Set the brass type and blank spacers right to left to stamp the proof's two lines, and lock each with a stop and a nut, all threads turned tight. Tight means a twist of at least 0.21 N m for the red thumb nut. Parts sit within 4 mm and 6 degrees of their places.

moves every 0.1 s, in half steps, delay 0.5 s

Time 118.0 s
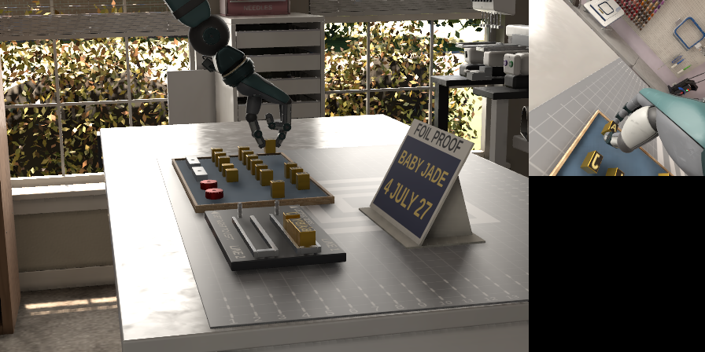C512 R499569671500600500598500519007t515531624i516561625m506544569e417448651

R464500495
Rm500501498
hold
hold
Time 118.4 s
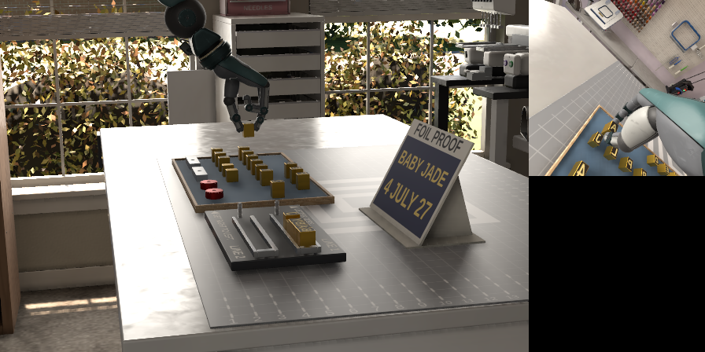C512 R483563667501600500598499519007t515531624i516561625m507544566e415434650

hold
R499500498 B496500500
B489500500
B480500500
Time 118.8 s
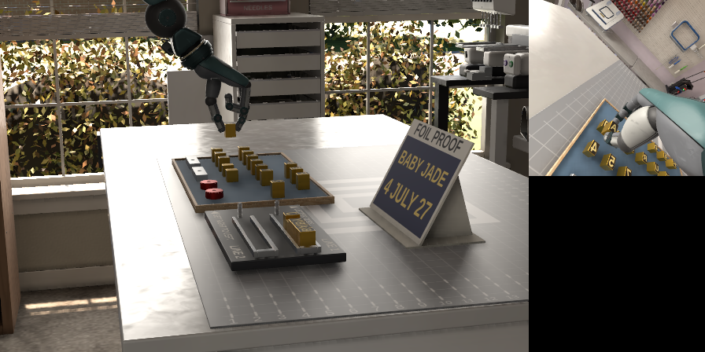C512 R481563667500600500598500519007t515531624i516561625m507545564e414432650

B472500500
B464500500
B457500500
B450500500
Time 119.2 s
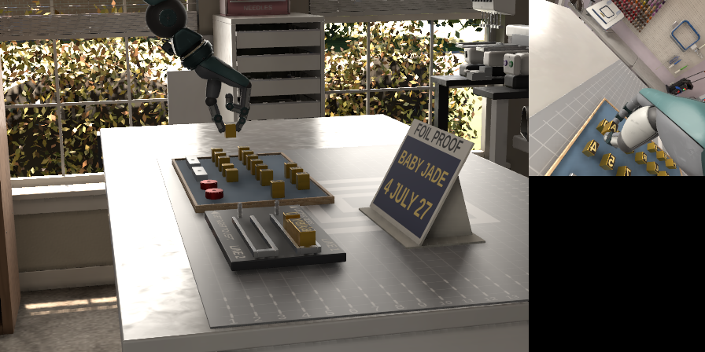C512 R481563664500600500598500519007t515531624i516561625m507545563e415432648

B445500500
B440500500
B436500500
B432500499
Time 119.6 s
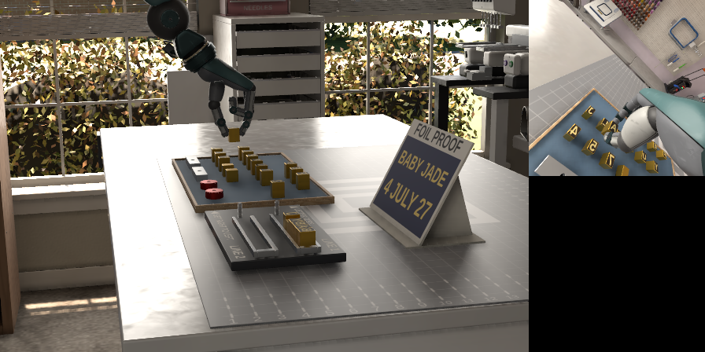C512 R484563648500600500598500519007t515531624i516561625m507545563e417432634

B430500499
B428500500
R500500500500500500500 B428500500
B429500500
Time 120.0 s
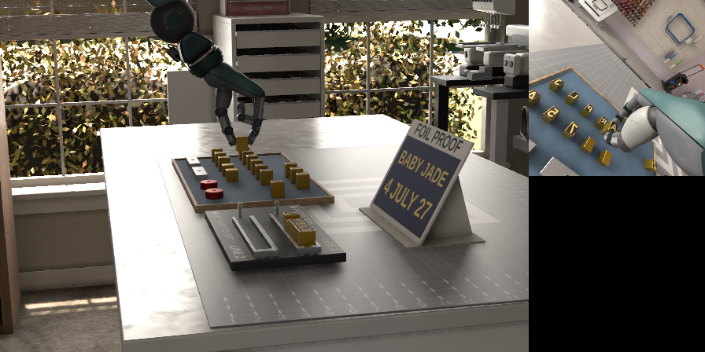C512 R488563626500600500598500519007t515531624i516561625m507545563e422432609

B431500500
B433500500
B437500500
B441500500
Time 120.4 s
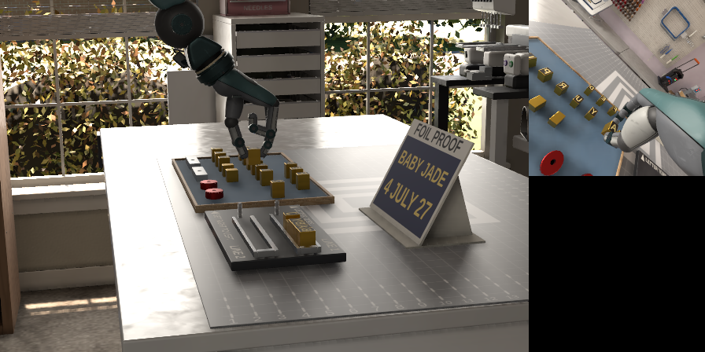C512 R494563595500600500598500519007t515531624i516561625m507545563e428432579

B447500500
B453500499
B459500499
B466500500
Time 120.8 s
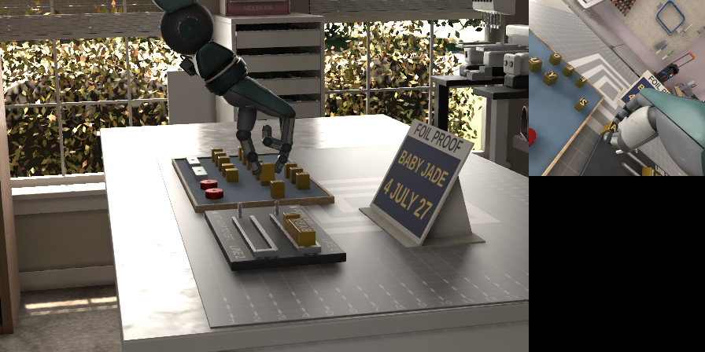C512 R499563567500600500598500519007t515531624i516561625m507545563e433432551

B474500500
B483500500
Rt502513497i501489497m500500499 B491500500
hold
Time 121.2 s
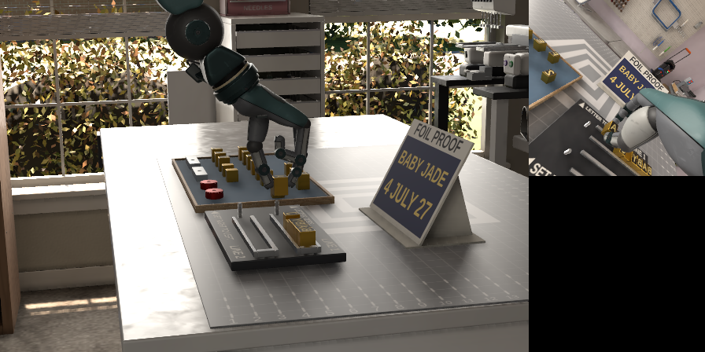C512 R504563544500600500598500519007t515531624i516561625m507545563e437432530

hold
hold
hold
Rt501511497i502487496
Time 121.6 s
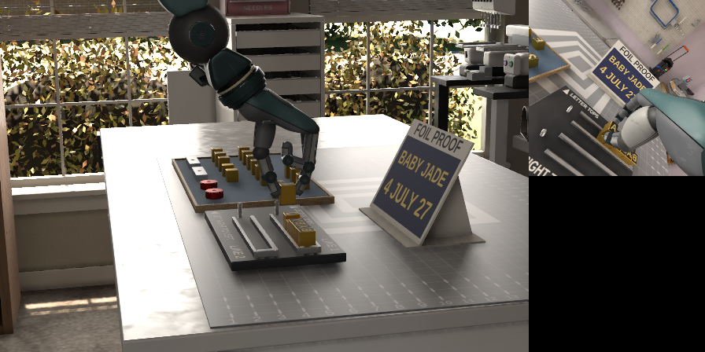C512 R505563538500600500598500519007t515531624i516561625m507545563e438432522

hold
hold
R501504508500498500500
R501512513497494499500
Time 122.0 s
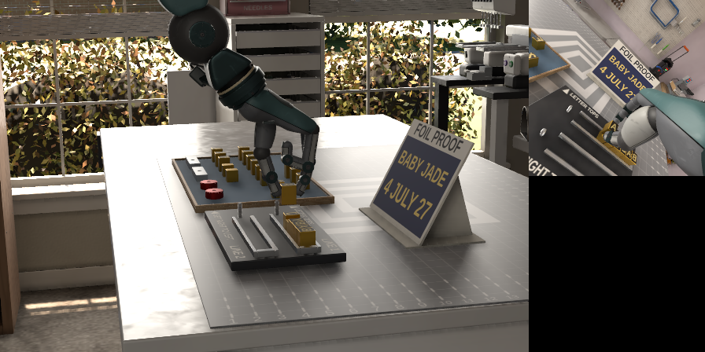C512 R505563538500600500598500519007t516532624i515562626m507545562e438432522

R499528513496492500500
R499538509496494500500
R500536504497496499500
R501524502
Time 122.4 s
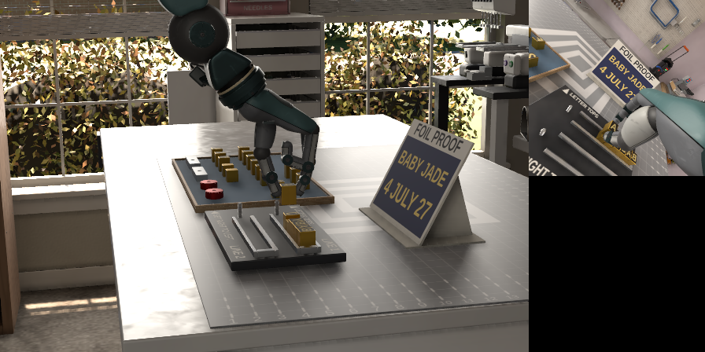C512 R505564539500600500598500520007t516532624i515562625m507545562e439432522

R501512497
R500506496
R500502496
R499502498
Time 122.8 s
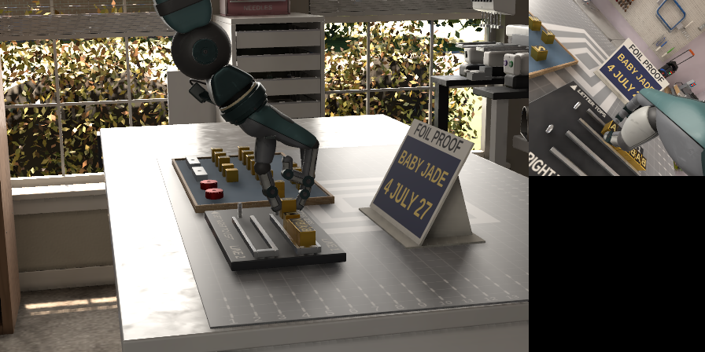C512 R505571540501600497597500524007t516532624i515562625m507545562e440439523

hold
R500500500
hold
hold
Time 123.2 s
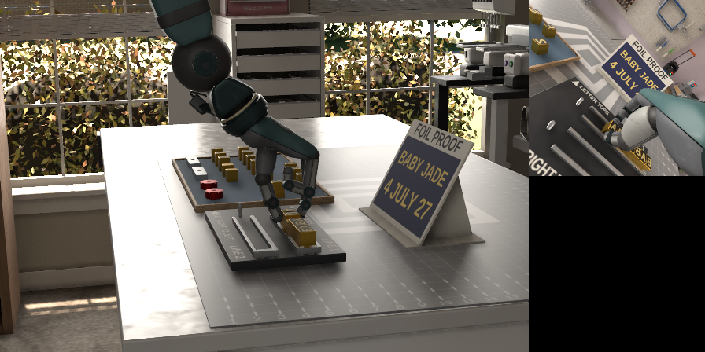C512 R505573540501600497597500524007t516532624i515561625m507545562e440441523

Rt500506498i501494498
R500502500t500499500i500499500
Rt500498500i500502500
Rt500496500i500504500
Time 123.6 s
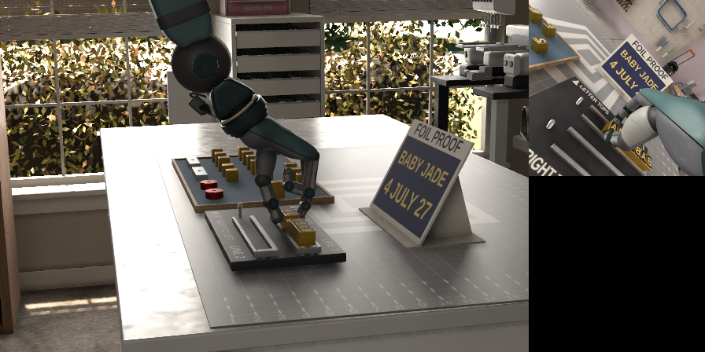C512 R505573540501600497597500524007t516532624i515561625m507545562e440441523

Rt500493500i500507500m500500502
Rt500495500m500497504
Rm500499506
Rm500500506
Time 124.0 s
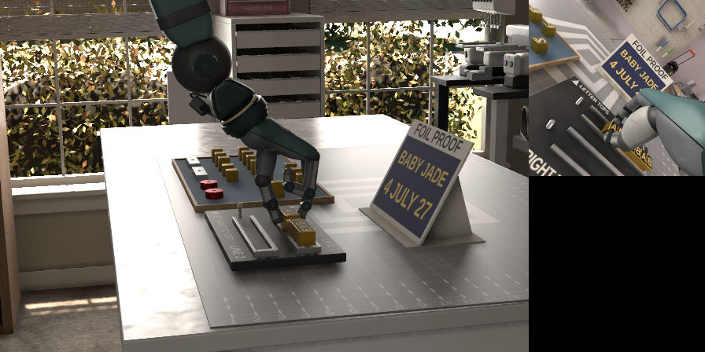C512 R505573540501600497597500524009t516530624i515563626m507545562e440441523

R500498500m500500506
R500496500m500500502
R500490500m500500502
R498480501500502500500m500500502
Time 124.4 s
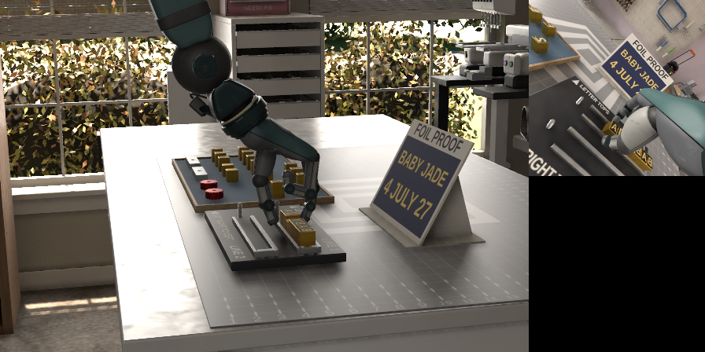C512 R505573540501600497597500524017t516524624i515569626m507543566e440441523

R504468500503504501500t499500500
R514456499503506501500m499500502
R528460495503506501500
R541478494503506501500m500500501
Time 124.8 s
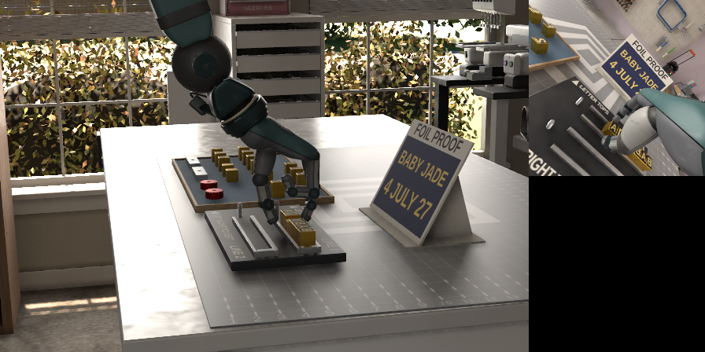C512 R505572540501600497597500524018t516524624i515570626m507544571e440440523

R537492496
R519498499
hold
hold
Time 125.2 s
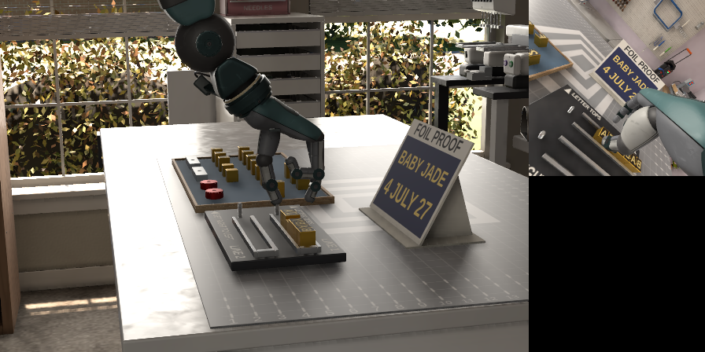C512 R509564539500600499598500520018t515524624i515570626m506543574e439434522

hold
B506500500
B515500500
B527500500
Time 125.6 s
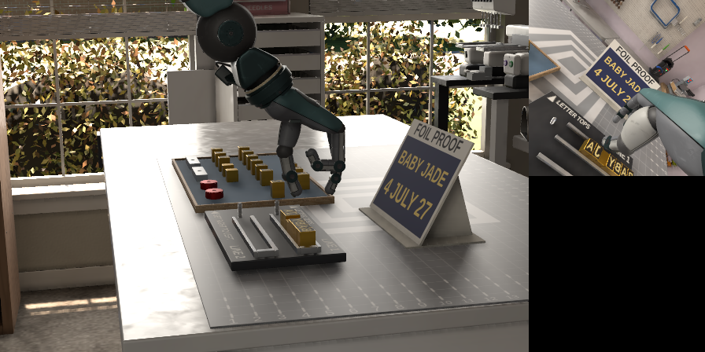C512 R513563539500600500598500519018t515524624i515570626m506543574e439436522

B537500501
B546500501
B554500501
B560500501
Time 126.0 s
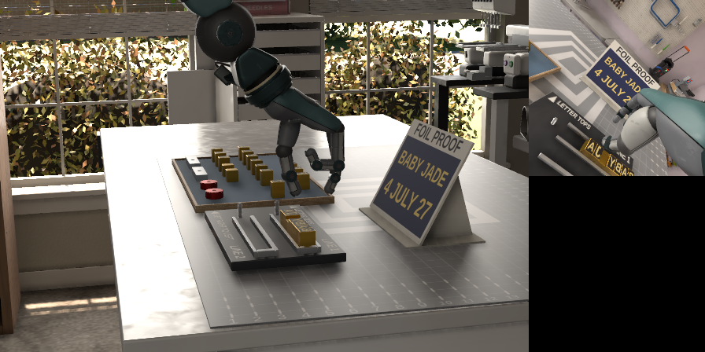C512 R513563541500600500598500519018t515524624i515570626m506543574e439436524

B565500501
B567500501
B568500501
B566500501
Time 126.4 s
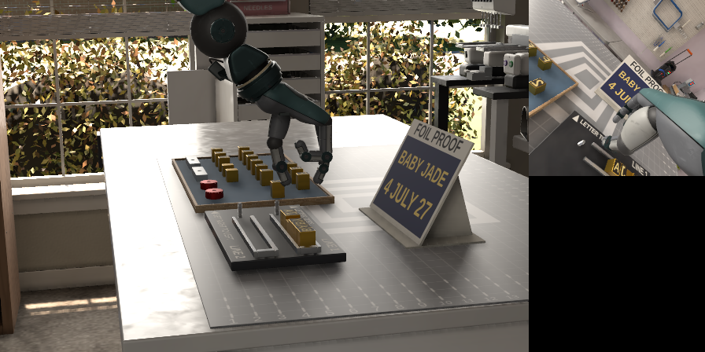C512 R509563560500600500598500519018t515524624i515570626m506543574e435436543

B563500501
B558500501
B552500501
B544500501
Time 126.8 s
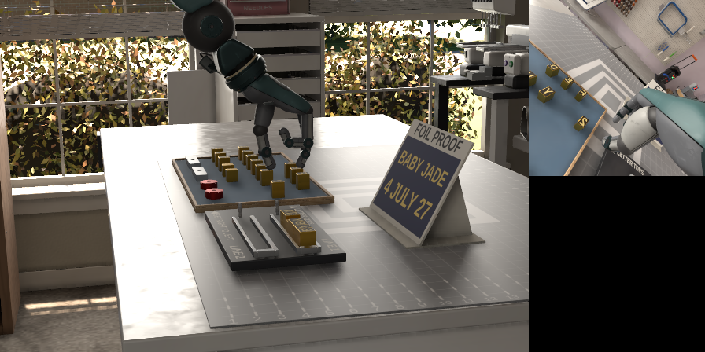C512 R503563593500600500598500519018t515524624i515570626m506543574e430436571

B534500501
B524500500
B513500500
hold
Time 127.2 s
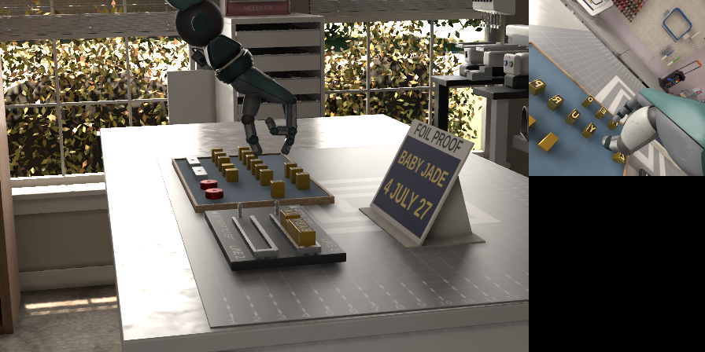C512 R498563617500600499598500519018t515524624i515570626m506543574e425436596

hold
hold
hold
hold
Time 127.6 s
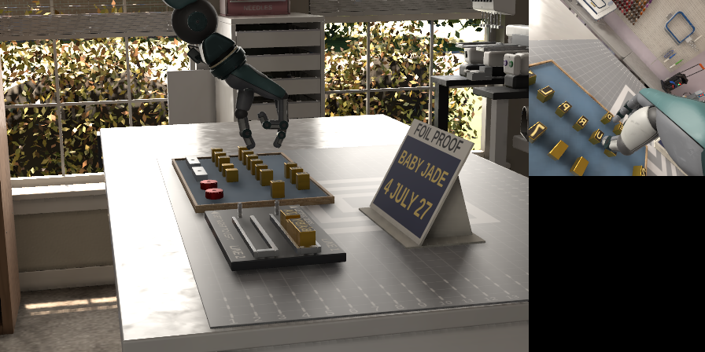C512 R496563626500600499598500520018t515524624i515570626m506543574e423436607

R516502502
R536506505
R552516507
R556524510
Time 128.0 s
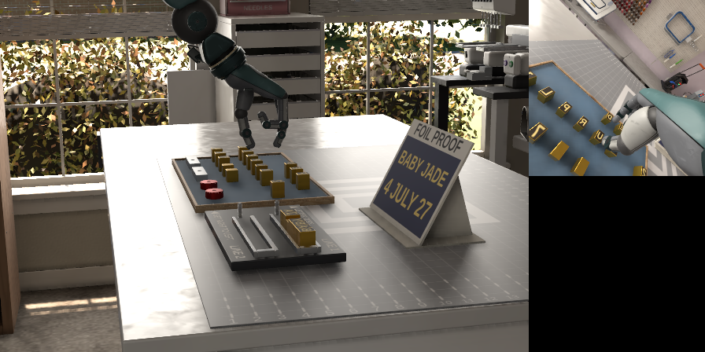C512 R496563625500600500598500520018t515524624i515570626m506543574e423436607

R537536507
R514544503t500501500i500498500
R502536499t500505499i500494499
R500522500t500505500i500494500
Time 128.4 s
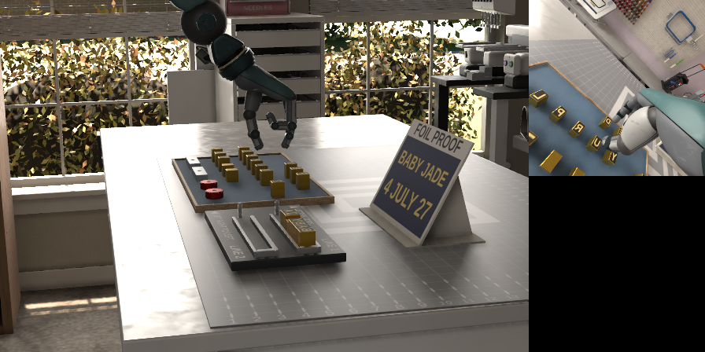C512 R503565626500600500598500520018t515524624i515570626m506543574e424442607

R500512500i500494500
R500506500t500503500i500495500
Rt500504500i500494500
Rt500501500i500496500
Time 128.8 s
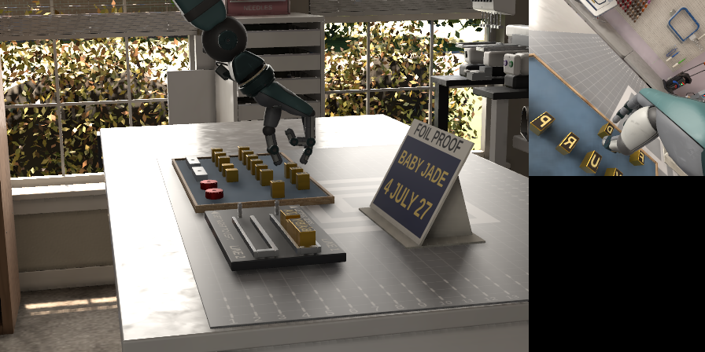C512 R508573627500600499598501519015t515525624i515568626m506543574e425453608

Rt501504499i501495498
Rt501509497i502491496m500500497
Rt501513496i502488495
Rm500500497
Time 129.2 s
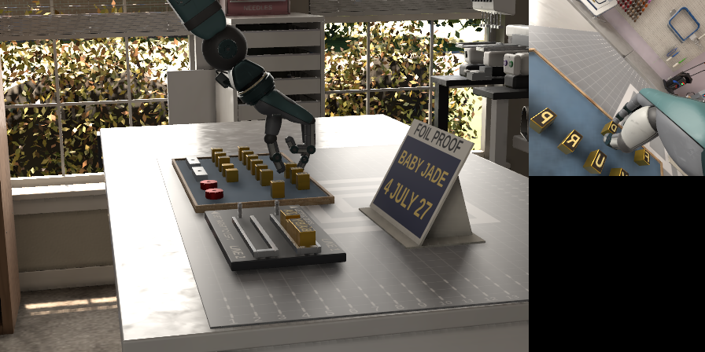C512 R508575627500600500598500519008t515529625i515561626m507543574e425455608

R500498500t501513497m500500497
R500486500m500500497
R498470501m500500497
R490452497
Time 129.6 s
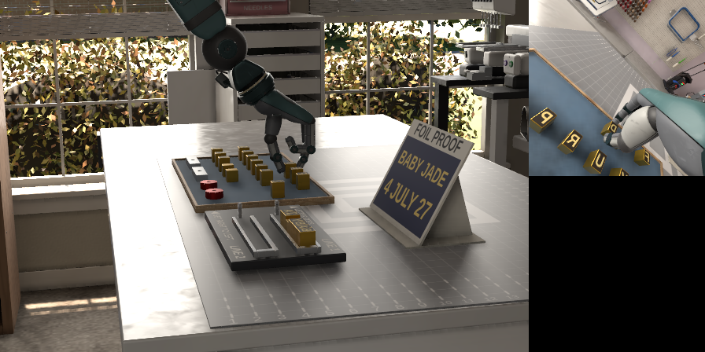C512 R508575627500600500598500519007t515530624i516560625m507543572e425455608

R474444495m500500497
R445458492
R419480487
R419494487m500500497
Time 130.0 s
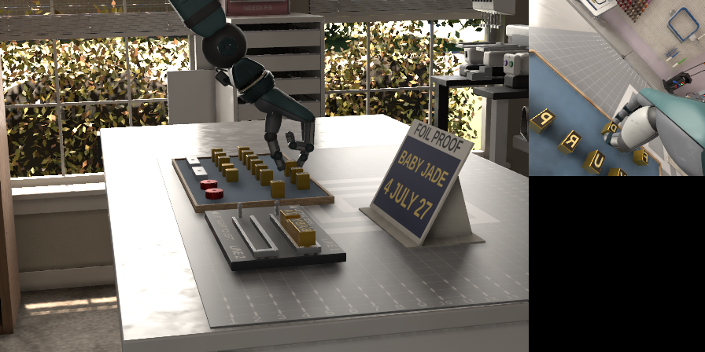C512 R508572627500600500598500519007t515530624i516560625m507544568e425452608

R435498489
R463502493
Rm500501499
hold
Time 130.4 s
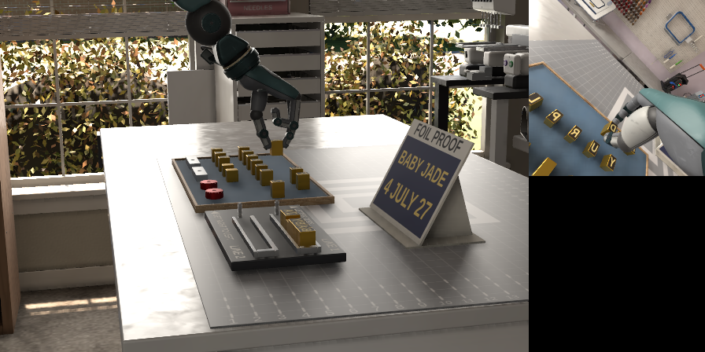C512 R497563626501600500598500520007t515530624i516560625m507544566e423436607

hold
hold
B494500500
B484500500
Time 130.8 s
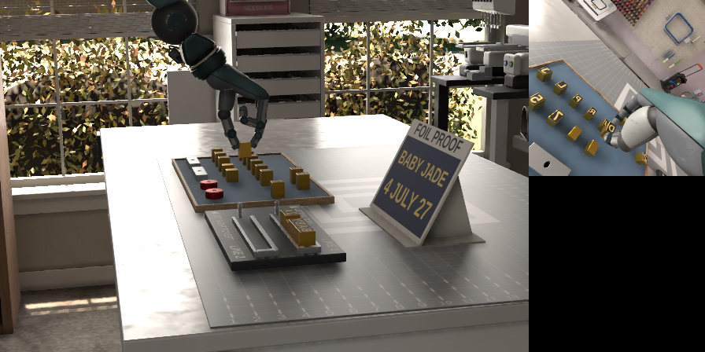C512 R489563624500600500598500520007t515530624i516560625m507544563e422432607

B472500500
B461500500
B452500500
B444500500
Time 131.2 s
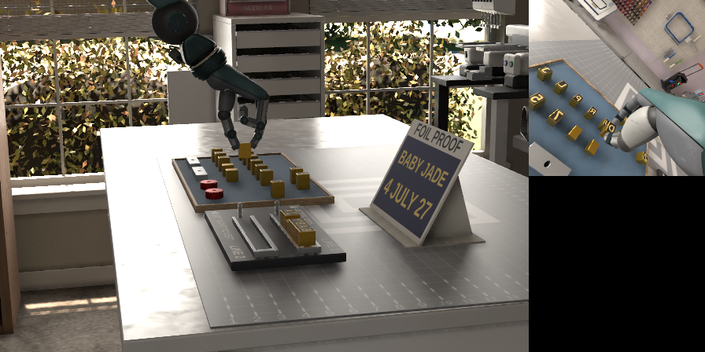C512 R489564623500600499598500520007t515530624i516560625m507545563e422432606

B439500500
B435500501
B433500501
B433500500
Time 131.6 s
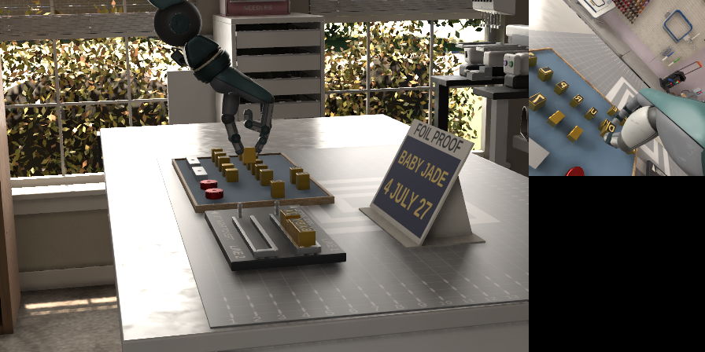C512 R492564605500600500598500520007t515530624i516560625m507545563e425432591

B436500500
B441500500
B447500500
B455500500
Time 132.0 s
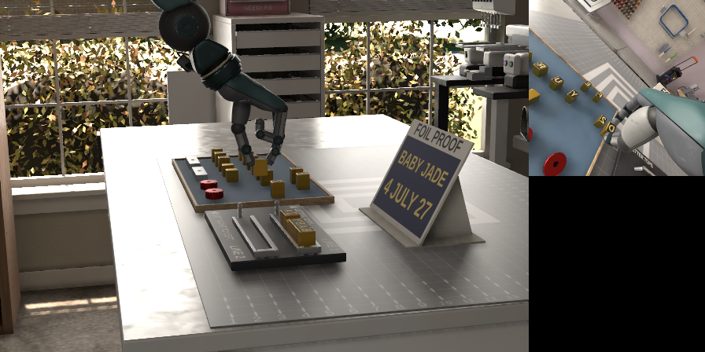C512 R497563581500600500598500520007t515530624i516560625m507545563e431432564

B465500500
B477500500
B488500500
hold
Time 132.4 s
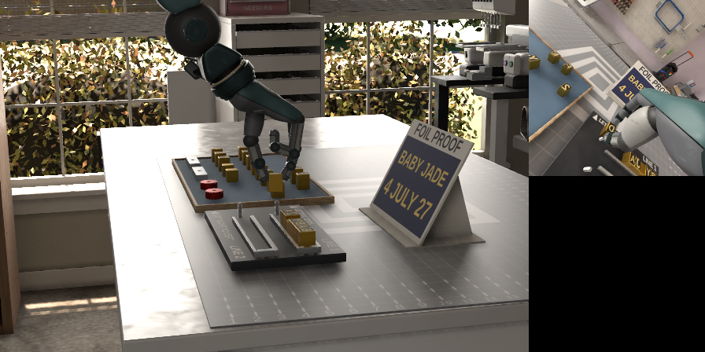C512 R502563553500600500598500520007t515530624i516560625m507545563e435432539

hold
hold
hold
hold
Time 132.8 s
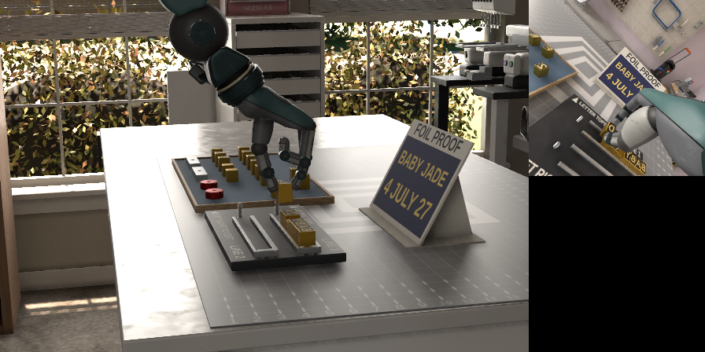C512 R504563545500600500598500520007t515530624i516560625m507545563e438432528

R502506499
R502514499
R502524499
R501532497
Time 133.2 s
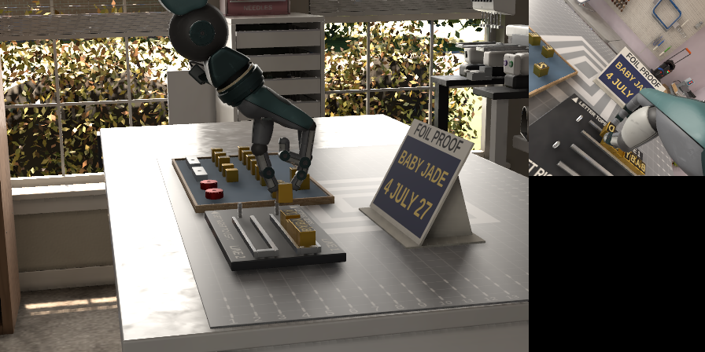C512 R504563545500600500598500520007t515530624i516560625m507545563e438432528

R499528498
R500518500
R499510498
R500504496
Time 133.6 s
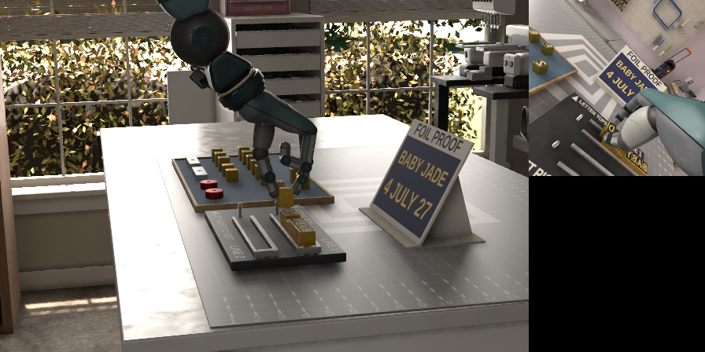C512 R504567545500600500598500520007t515530624i516560625m507545563e438435528

R500502496500500500500
R501504497
hold
hold
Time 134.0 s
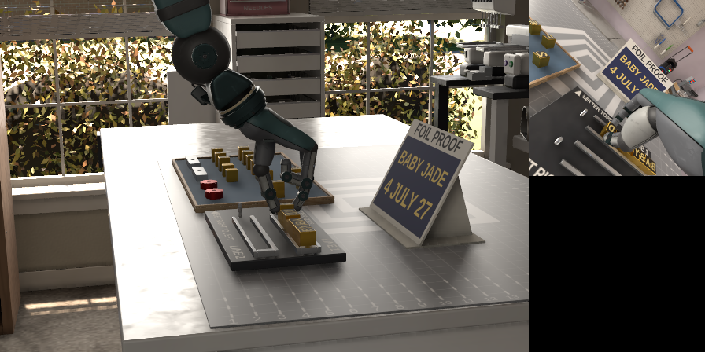C512 R504571545500600499598500520007t515530624i516560625m507545563e439439528

Rt501510497i501492498
Rt500503499i500497499
R500502500t500499500i500501500
Rt500497500i500503500
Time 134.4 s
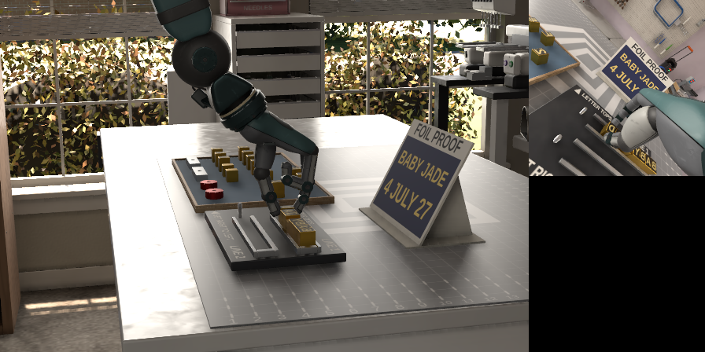C512 R505572544500600499598500519007t515530624i516560625m507545563e439440528

Rt500495500i500505500
Rt500494500i500507500m500499505
Rt500497500m500499504
Rm500500506
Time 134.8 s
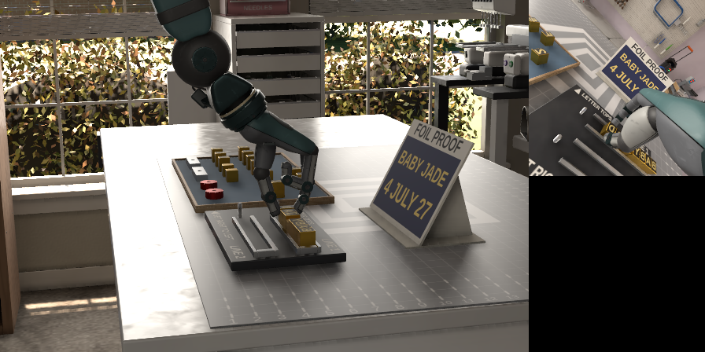C512 R505572544500600499598500519010t515529624i515561625m507545563e439440528

Rm499500506
R500498500m499500506
R500494500m500499504
R498486501m500500502
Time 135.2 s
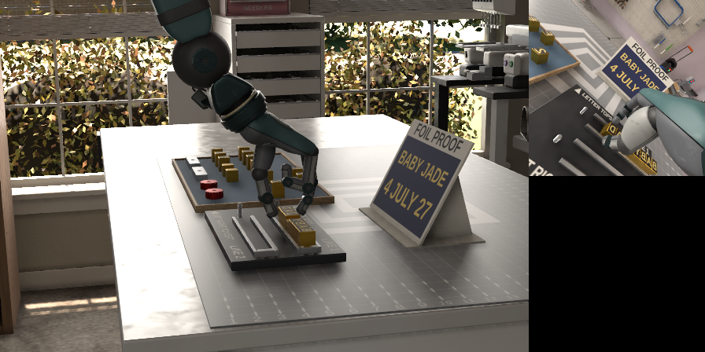C512 R505572544500600499598500520017t515524624i516568625m507544566e439440528

R500478500m500500501
R508466503
R517460506
R530472510
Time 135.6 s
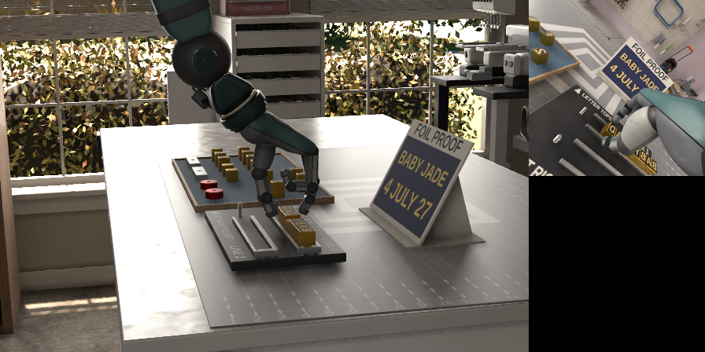C512 R505571544500600499598500520017t515524624i516569625m506543573e439439528

R538488513
R525498509
hold
R500498500
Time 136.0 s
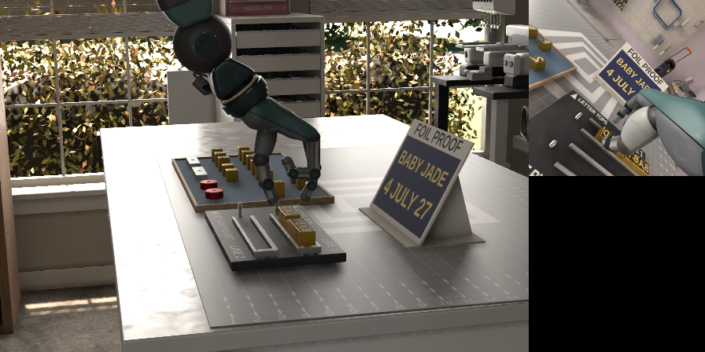C512 R506565545500600499598500520018t515524624i516569625m506543573e438434528

hold
B501500500
B506500500
B517500500
